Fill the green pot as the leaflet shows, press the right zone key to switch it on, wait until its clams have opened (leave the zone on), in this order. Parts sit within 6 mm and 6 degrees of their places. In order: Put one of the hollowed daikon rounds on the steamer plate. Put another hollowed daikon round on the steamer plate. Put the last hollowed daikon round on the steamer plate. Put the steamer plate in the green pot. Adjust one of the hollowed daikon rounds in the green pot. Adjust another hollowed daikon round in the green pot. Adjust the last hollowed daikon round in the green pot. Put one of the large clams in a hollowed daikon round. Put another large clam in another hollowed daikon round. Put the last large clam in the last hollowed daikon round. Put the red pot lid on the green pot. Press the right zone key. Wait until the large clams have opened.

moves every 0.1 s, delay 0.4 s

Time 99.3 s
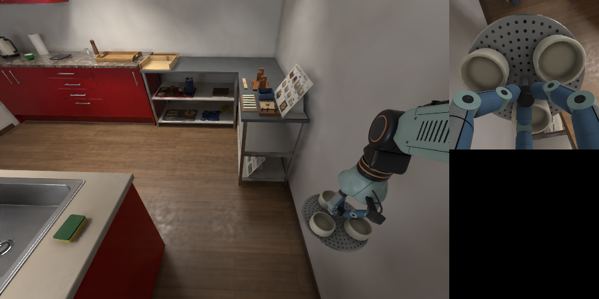C542 R578612316500600500431500572013t500487645i514508646m488507645e554511240

Rt502520488 B516500500
Rt502520488 B528501500
Rt502520488 B540501500
Rt502520488 B550501499
Rt502520488 B557502499
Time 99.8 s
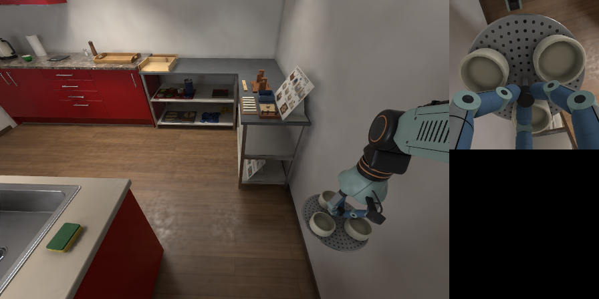C541 R578612317500600500431500572013t500487645i514508646m488507645e554511243

Rt502520488 B562502500
Rt502520488 B565502500
Rt502520488 B566502499
Rt502520488 B565502499
Rt502520488 B562502500
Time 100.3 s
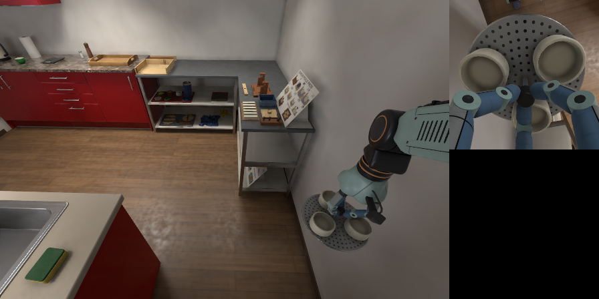C542 R578612317500600500431500572013t500487645i514508646m488507645e554511239

Rt502520488 B557502500
Rt502520488 B550502499
Rt502520488 B541501499
Rt502520488 B532501500
Rt502520488 B521500500
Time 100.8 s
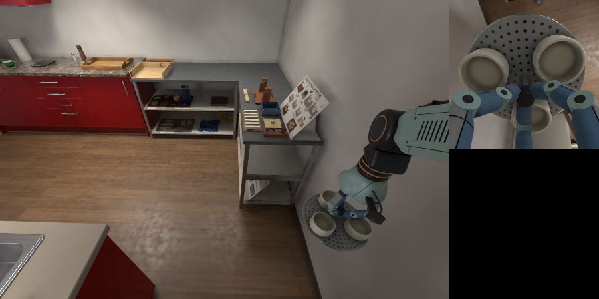C542 R578612316500600500431500572013t500487645i514508646m488507645e554511242

Rt502520488 B509500500
Rt502520488 B504501502
Rt502520488 B506502505
Rt502520488 B513502510
Rt502520488 B521503515
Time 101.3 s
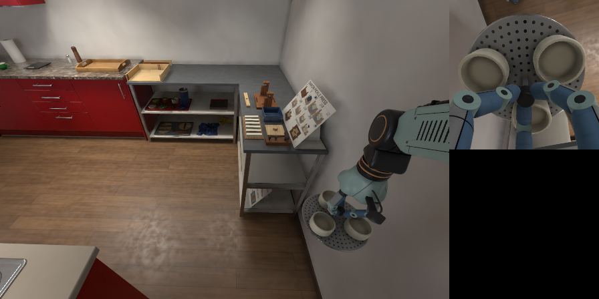C542 R578613316500600499431500572013t500487645i514508646m488507645e554511241

Rt502520488 B528505519
Rt502520488 B534506523
Rt502520488 B540507527
Rt502520488 B544508531
Rt502520488 B548509534
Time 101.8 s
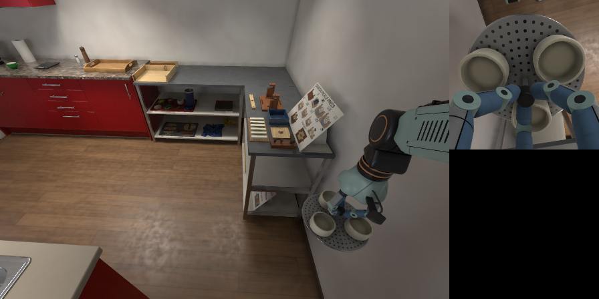C542 R578612317500600500431500572013t500487645i514508646m488507645e554511241

Rt502520488 B553511538
Rt502520488 B557512541
Rt502520488 B560512543
Rt502520488 B563513545
Rt502520488 B566514547
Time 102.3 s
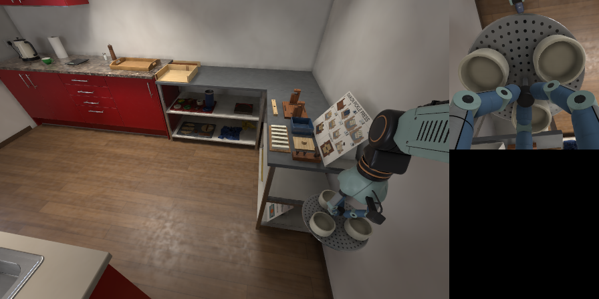C542 R578612317500600500431500572013t500487645i514508646m488507645e554511240

Rt502520488 B569514550
Rt502520489m518490489 B571514550
Rt502520489 B571515551
Rt502520488 B571515551
Rt502520488i475481480 B570515550
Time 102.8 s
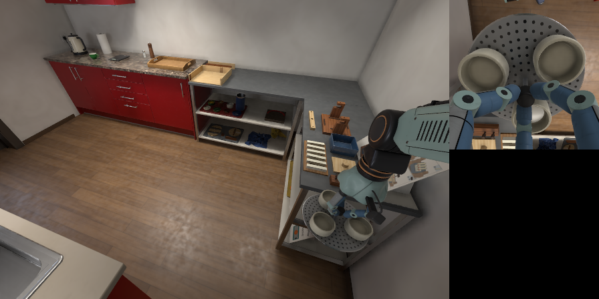C542 R578612317500600500431500572013t500487645i514508646m488507645e554511239

Rt502520488 B570515550
Rt502520488 B570515550
Rt502520488 B567514547
Rt502520488 B564513545
Rt502520488 B561512544
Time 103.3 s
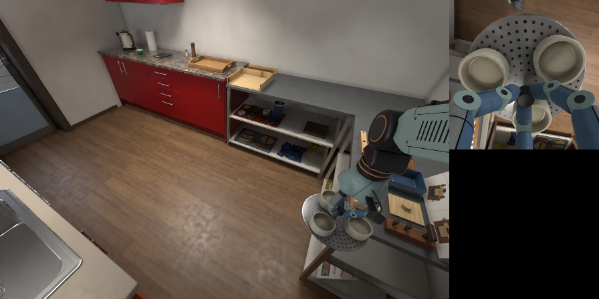C542 R578612317500600500431500572013t500486645i514508646m488507645e555511239

Rt502520488 B557511542
Rt502520488 B554511539
Rt502520488 B549510535
Rt502520488 B544508531
Rt502520488 B539507527
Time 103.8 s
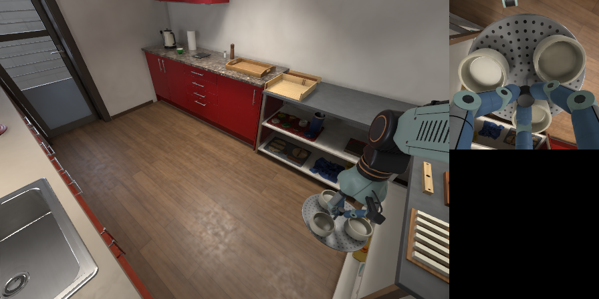C542 R578612316500600500431500572013t500486645i514508646m488507645e554511242

Rt502520488 B533506524
Rt502520488 B528505520
Rt502520488 B521504515
Rt502520488 B516503511
Rt502520488 B509501506
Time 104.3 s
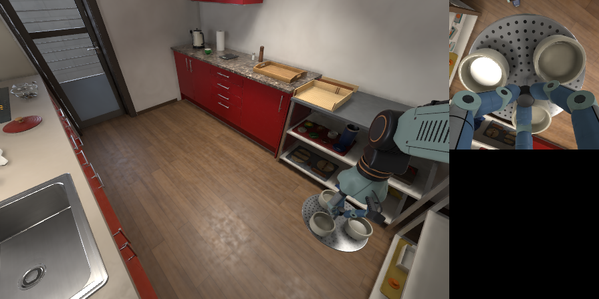C542 R578612316500600500431500572013t500486645i514508646m488507645e554511240

Rt502520488 B504500503
Rt502520488 B505500505
Rt502520488 B513500511
Rt502520488 B523499519
Rt502520488 B532499526
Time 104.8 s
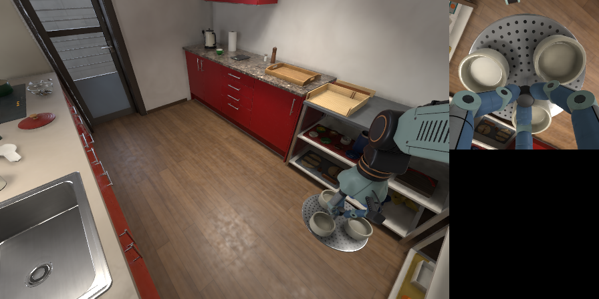C542 R578612316500600500431500572013t500486645i514508646m488507645e554511242

Rt502520488 B539499532
Rt502520488 B546500538
Rt502520488 B552500544
Rt502520488 B558500548
Rt502520488 B561501551
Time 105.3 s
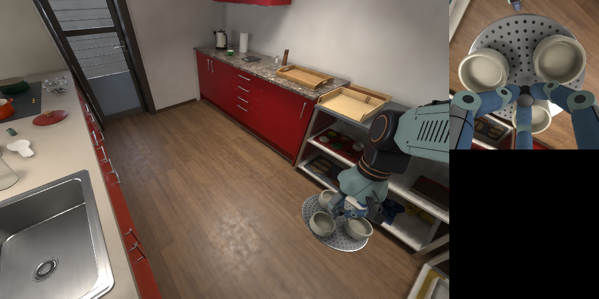C542 R578612317500600500431500572013t500486645i514508646m488507645e554511243

Rt502520488 B566501555
Rt502520488 B568501557
Rt502520488 B569501558
Rt502520488 B570501559
Rt502520488 B569501559
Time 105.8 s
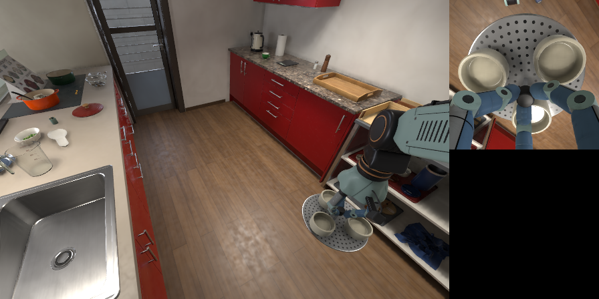C542 R578612317500600500431500572013t500486645i514508646m488507645e553511239

Rt502520488 B568501558
Rt502520488 B566501555
Rt502520488 B561500551
Rt502520488 B557500548
Rt502520488 B551500543
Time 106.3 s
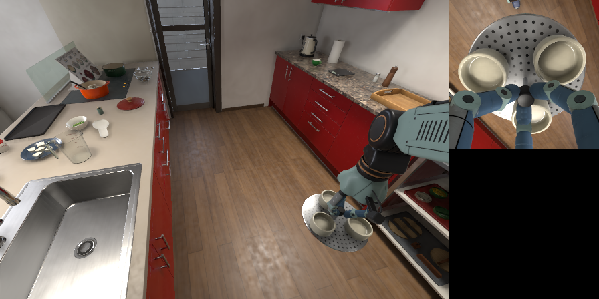C542 R578612316500600500431500572013t500486645i514508646m488507645e554511239

Rt502520488 B545500538
Rt502521488 B538500532
Rt502521488 B531500526
Rt502520488 B522499518
Rt502520488i475482481 B513499511
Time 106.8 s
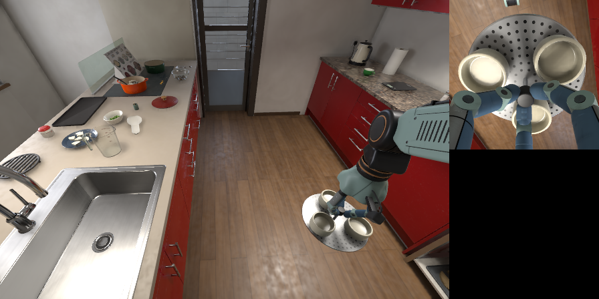C542 R578612316500600500431500572013t500486645i514508646m488507645e554511240

Rt502520488 B505500505
Rt502521488 B502500501
Rt502520488i475482480 B504500499
Rt502520488 B508500500
Rt502520488 B513500500
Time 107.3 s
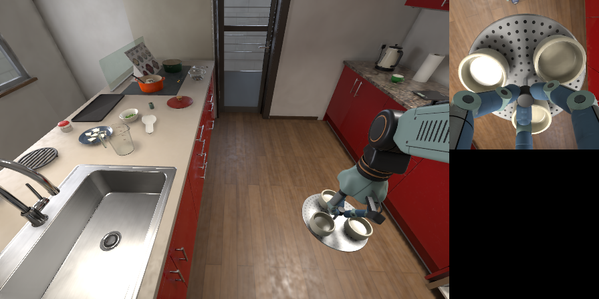C542 R578613316500600499431500572013t500487645i514508646m488507645e554511242

Rt502521488 B516500500
Rt502521488 B519500500
Rt502520488 B522500501
Rt502520488 B525500501
Rt502520488 B529500500
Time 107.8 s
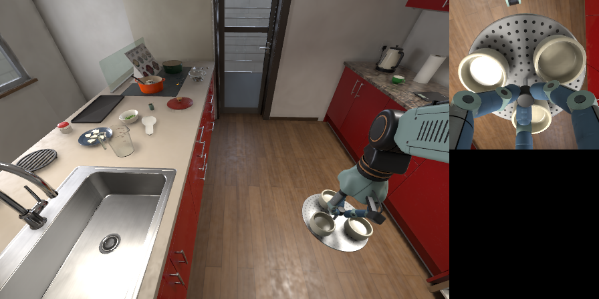C542 R578612316500600500431500572013t500487645i514508646m488507645e554511242

Rt502520488 B532500500
Rt502520488 B535500500
Rt502520488 B537500501
Rt502521488 B541500501
Rt502521488 B544500500
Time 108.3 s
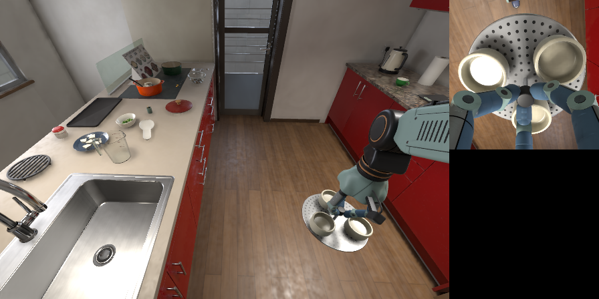C542 R578612317500600500431500572013t500487645i514508646m488507645e554511241

Rt502520488 B546500500
Rt502520488i475482481 B549500501
Rt502520488 B552500501
Rt502521488 B554500500
Rt502521488 B557500500
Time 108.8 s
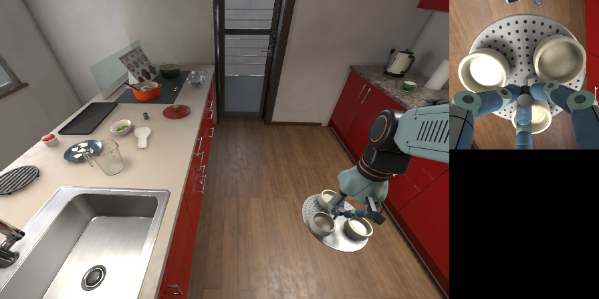C542 R578612316500600500431500572013t500487645i514508646m488507645e554511243

Rt502520488 B560500501
Rt502520488 B561500501
Rt502520488 B563500501
Rt502520488 B565500501
Rt502520488 B566500500
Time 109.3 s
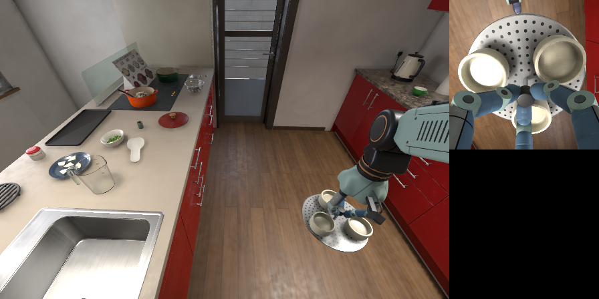C542 R578612316500600500431500572013t500487645i514508646m488507645e554511239

Rt502520488 B567500500
Rt502520488 B569500501
Rt502520488 B572500501
Rt502520488 B572500501
Rt502521488 B573500501
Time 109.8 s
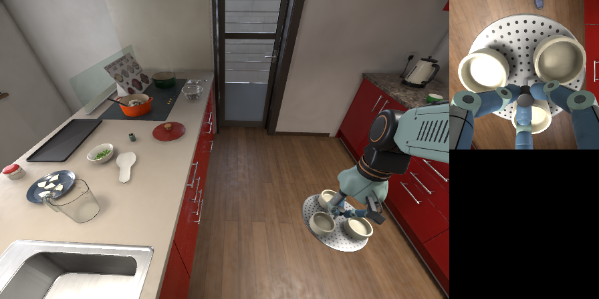C542 R578612316500600500431500572013t500487645i514508646m488507645e554511239

Rt502521488 B574500501
Rt502520488 B576500500
Rt502520488 B575500500
Rt502520488 B577500501
Rt502521488 B576500501
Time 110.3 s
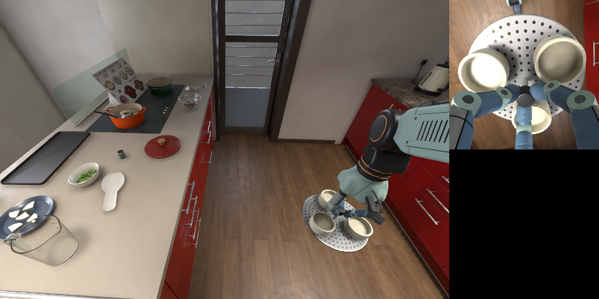C542 R578612317500600500431500572013t500487645i514508646m488507645e554511239

Rt502521488 B576500501
Rt502520488 B577500501
Rt502520488 B577500501
Rt502520488 B576500501
Rt502521488i475481481 B575500501
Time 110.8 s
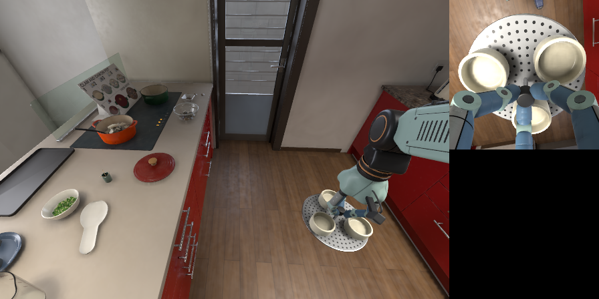C542 R578612316500600500431500572013t500487645i514508646m488507645e554511238

Rt502521488 B574500501
Rt502520488 B575500500
Rt502520488 B573500500
Rt502520488 B572500501
Rt502521488 B571500501
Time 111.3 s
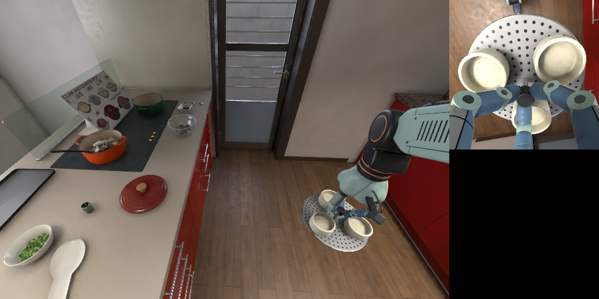C542 R578612316500600500431500572013t500487645i514508646m488507645e554511238

Rt502520488 B569500501
Rt502520488 B568500501
Rt502520488 B566500501
Rt502521488 B565500500
Rt502520488 B562500500
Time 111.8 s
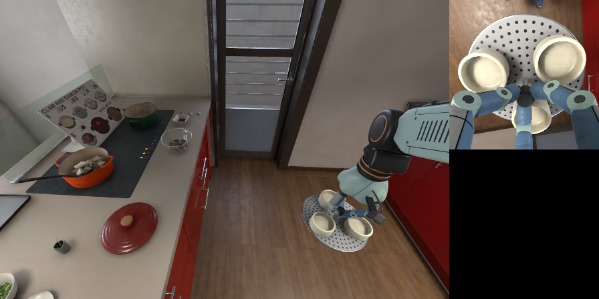C542 R578612316500600500431500572013t500487645i514508646m488507645e554511239

Rt502520488 B560501501
Rt502520488 B558501501
Rt502520488 B555500501
Rt502521488 B552500500
Rt502521488 B550500500
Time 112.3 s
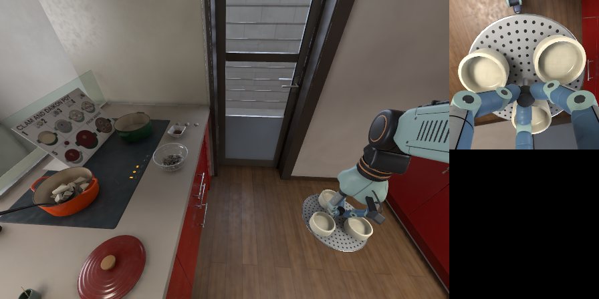C542 R578612316500600500431500572013t500487645i514508646m488507645e554511242

Rt502520488 B548500500
Rt502520488 B545500501
Rt502520488 B542500501
Rt502521488 B539500501
Rt502521488 B536500500
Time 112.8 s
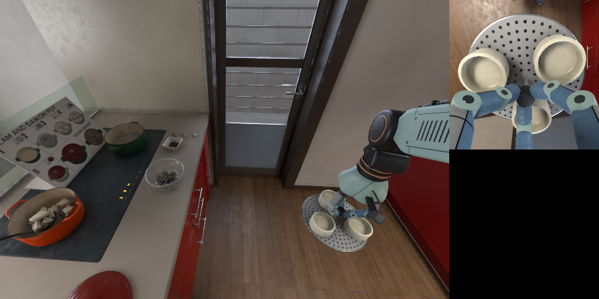C542 R578612316500600500431500572013t500487645i514508646m488507645e554511240

Rt502520488 B533500500
Rt502520488 B530500500
Rt502520488 B527500500
Rt502521488m517490489 B523500500
Rt502521488 B520500501
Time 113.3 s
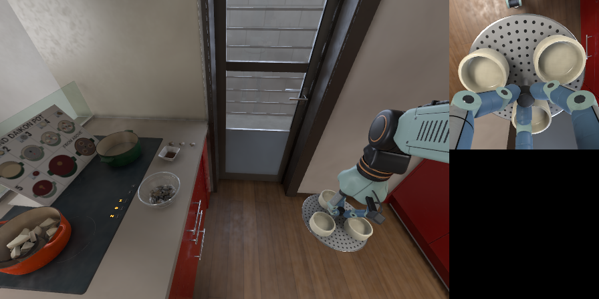C542 R578612316500600500431500572013t500487645i514508646m488507645e554511240

Rt502520488 B517500501
Rt502520488 B514500500
Rt502520488 B510500500
Rt502520488 B506500500
Rt502520488 B503500500
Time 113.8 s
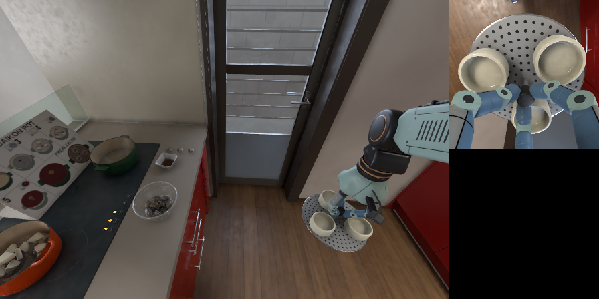C542 R578612316500600500431500572013t500487645i514508646m488507645e554511241

Rt502520488 B502499502
Rt502520488 B504497507
Rt502520488 B507494514
Rt502520488 B511490521
Rt502520488 B515487528
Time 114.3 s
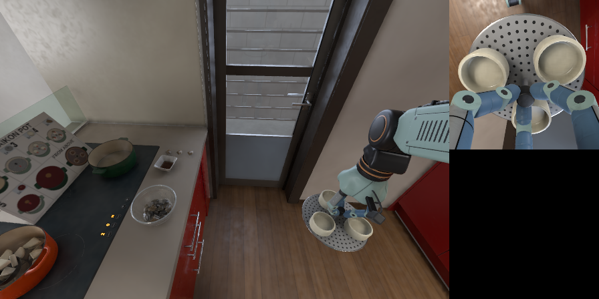C542 R578612316500600500431500572013t500487645i514508646m488507645e554511242

Rt502520488 B519485534
Rt502520488 B522483540
Rt502520488 B525481546
Rt502520488 B528479552
Rt502520488 B531476557
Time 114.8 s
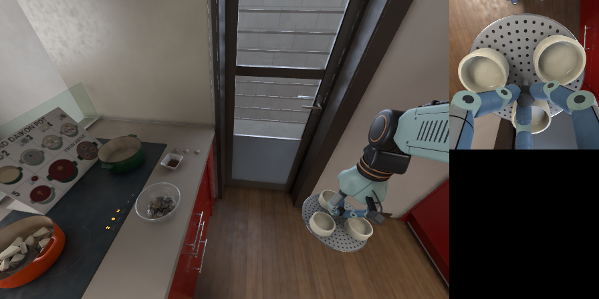C542 R578612317500600500431500572013t500487645i514508646m488507645e553511242

Rt502520488 B534474563
Rt502520488i476481481 B537473567
Rt502520488 B539471570
Rt502520488 B541469574
Rt502520488 B542469576
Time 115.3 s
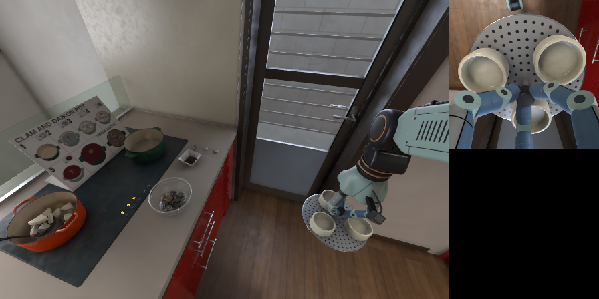C542 R578612317500600500431500572013t500487645i514508646m488507645e554511243

Rt502520488 B544468580
Rt502520488 B546467582
Rt502520488 B547467583
Rt502520488 B546467583
Rt502520488 B547466585
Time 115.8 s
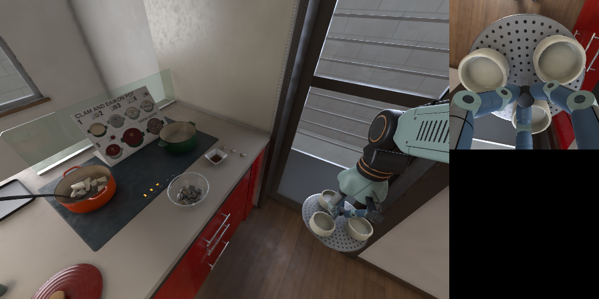C542 R578612317500600500431500572013t500487645i514508646m488507645e552511241

Rt502520488 B547466584
Rt502520488 B546467583
Rt502520488 B546467583
Rt502520488 B544468580
Rt502520488 B543468579
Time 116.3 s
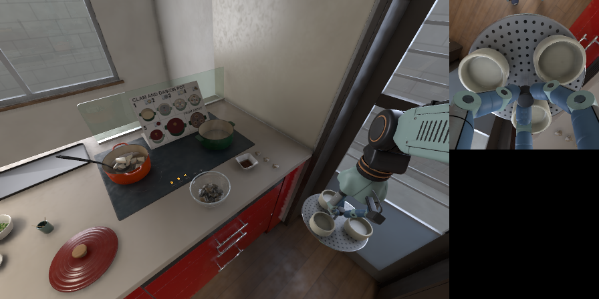C542 R578612316500600500431500572013t500487645i514508646m488507645e552511240

Rt502520488 B542469576
Rt502520488 B540471572
Rt502520488 B538472568
Rt502520488 B535474565
Rt502520488 B532476559
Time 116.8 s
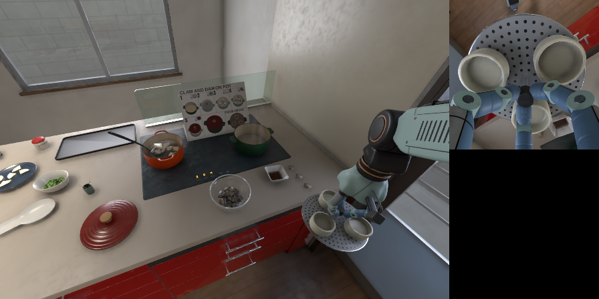C542 R578612316500600500431500572013t500487645i514508646m488507645e552511241

Rt502520488 B529477554
Rt502520488 B526479549
Rt502520488 B523482543
Rt502520488 B520485537
Rt502520488 B517487531
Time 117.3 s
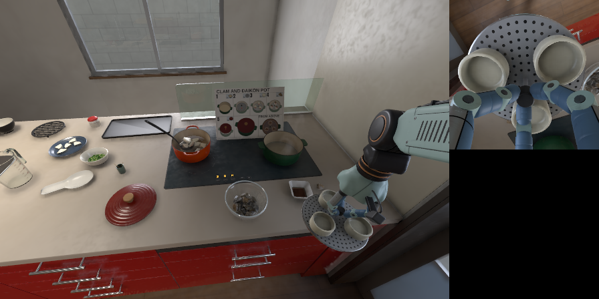C542 R578612316500600500431500572013t500487645i514508646m488507645e552511241

Rt502520488 B513489524
Rt502520488 B509492518
Rt502520488 B505495510
Rt502520488 B502498504
Rt502520488
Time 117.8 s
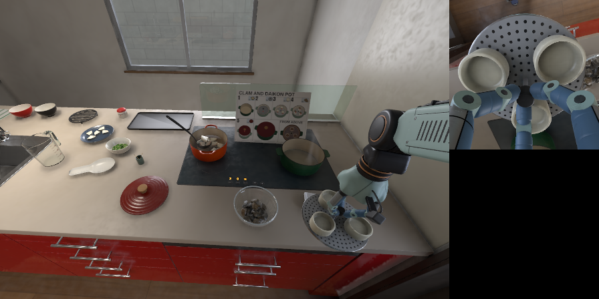C542 R578612316500600500431500572013t500487645i514508646m488507645e553511242

Rt502520488
Rt502520488
Rt502520488
Rt502520488
Rt502520488
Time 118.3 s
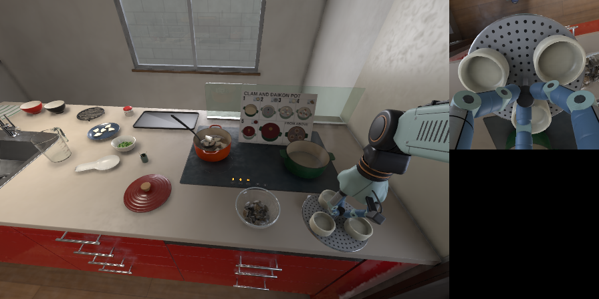C542 R578612316500600500431500572013t500487645i514508646m488507645e554511243

Rt502520488
Rt502520488
Rt502520488
R500500501t502520488
R502503507500499500500t502520488
R505507515500497500500t502520488
R509512526500495500500t502520488
R513517535500494500500t502520488
R515521541501493500500t502520488
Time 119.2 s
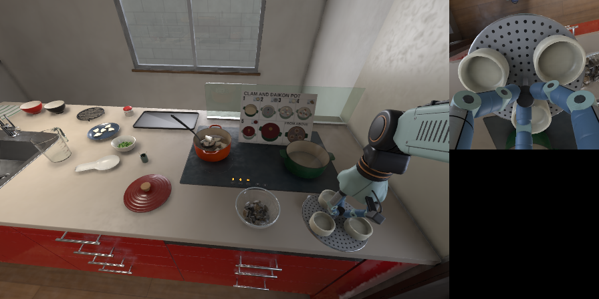C542 R578612317500600500431500572013t500487645i514508646m488507645e554511243

R515523544501492500500t502520488
R515523545501492500500t502520488
R515522544501492500500t502520488
R515521541501493499500t502520488m518491490
R513519537501494499500t502520488
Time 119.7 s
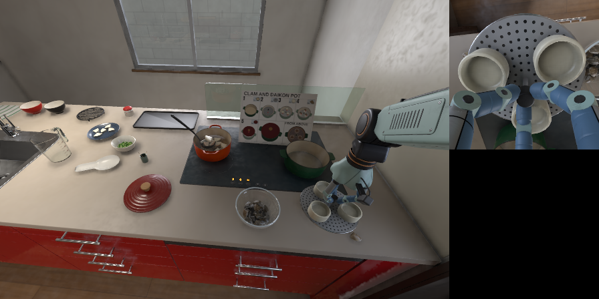C542 R584622334499600499423500564013t500487645i514508646m488507645e560515260

R509513528501495500500t502520488
R506508518501496500500t502521487m518490489
R503503508t502521487
R501500502t502521488
Rt502520488
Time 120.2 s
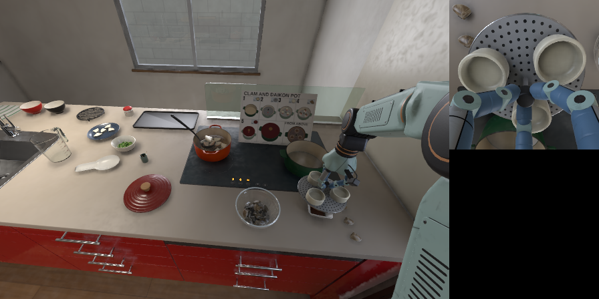C542 R591633356500600499416500554013t500487645i514508646m488507646e567527283

Rt502520488
Rt502520488 B501500500
Rt502520488 B509501498
Rt502520488 B523503495
Rt502520488 B539505491
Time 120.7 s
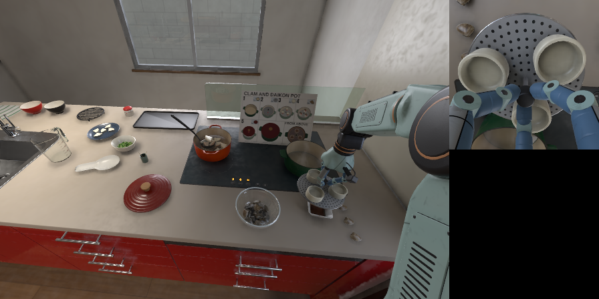C542 R593635359500600500414500551013t500487645i514508646m488507646e569530287

Rt502520488 B549506489
Rt502520488 B554506488
Rt502520488 B550505488
Rt502520488 B542505490
Rt502520488 B527503494
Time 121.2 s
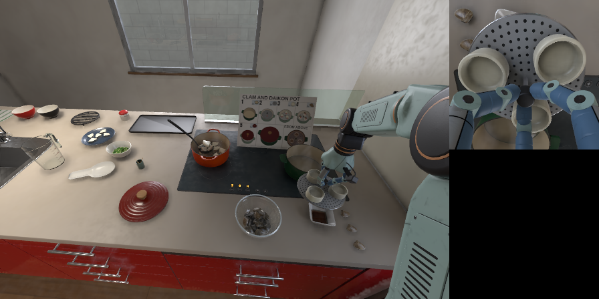C542 R593635360500600501414500552013t500487645i514508646m488507646e569530285

Rt502520488 B511501497
Rt502520488
Rt502520488
Rt502520488
Rt502520488
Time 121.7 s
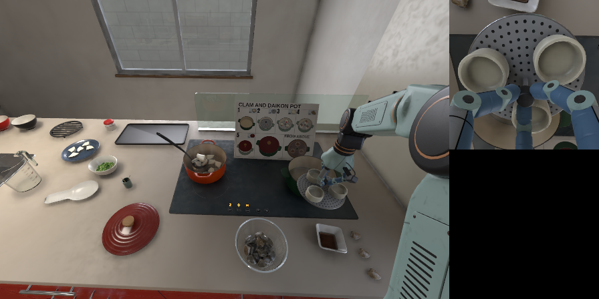C542 R593635359500600500414500552013t500487645i514508646m488507646e569530285

Rt502520488
Rt502520488
Rt502520488
Rt502520488
Rt502520488
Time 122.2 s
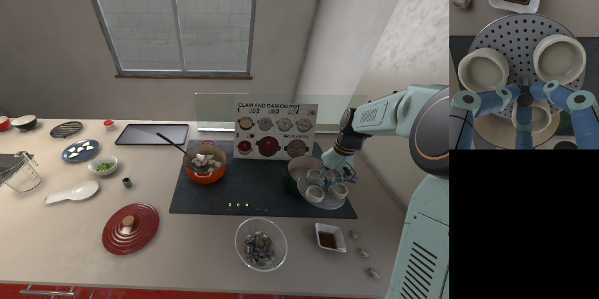C542 R593635359500600500414500552013t500487645i514508646m488507646e569530287

R500499501t502520488
R501499508t502520488
R503499518t502520488
R505500531t502520488
R507500541t502520488m518490488
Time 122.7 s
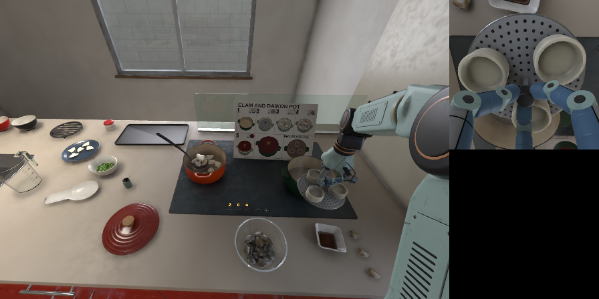C542 R593635359500600500414500552013t500487645i514508646m488507646e569530287

R508500545t502520488
R508500546t502520488
R507505542t502520488i476482482
R506511535t502520489
R503519522t502520488
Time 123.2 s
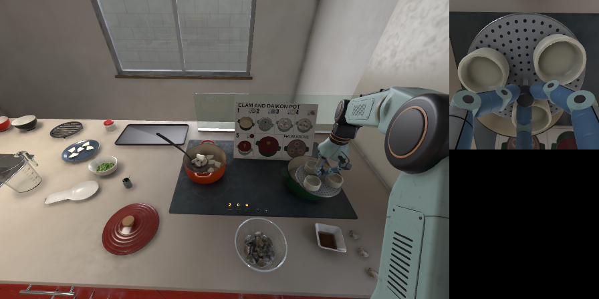C542 R595635374500600500414500552013t500487645i514508646m488507646e571538296

R501527510t502520488
R500531502t502520488i476481481
R500530499t502520488
R500525499t502520488
R500519500t502520488
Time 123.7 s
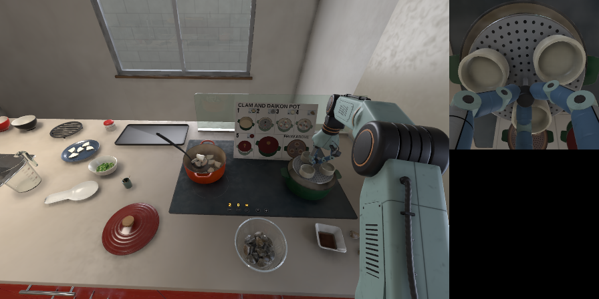C542 R598642392500600500414500552013t500487645i514508646m488507645e574557310

R500509500t502520488i476482481
Rt502520488
R500499499t502520488
Rt502520488
R500499500t502520488
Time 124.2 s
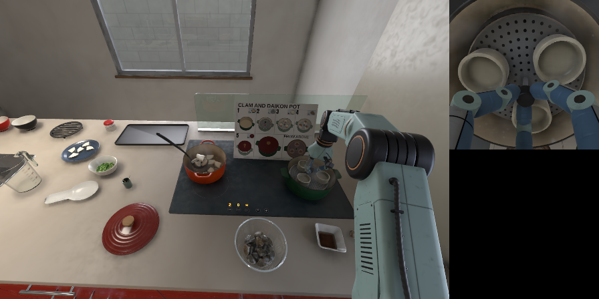C542 R598656392500600500414500552013t500487645i514508646m488507645e575563314

Rt502520488
R500501500t502520488
R500505500t502520488
R500508500t502520488
R500509500t502520488
R500508500t502520488
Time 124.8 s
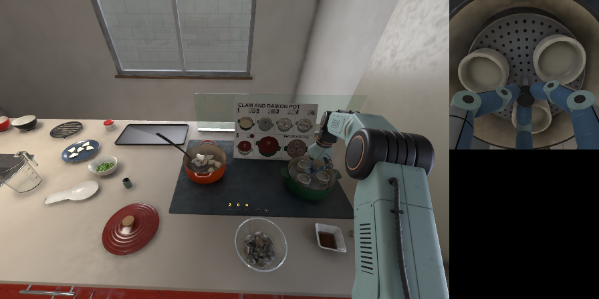C542 R598656392500600500414500552013t500487645i514508646m488507645e575563314

R500507500t502520488
R500506500t501511495i487490492m509495495
Rt500499500i499500500m501500500
Rt500498500i502501500m498501500
Rt500496500i503502500m497502500
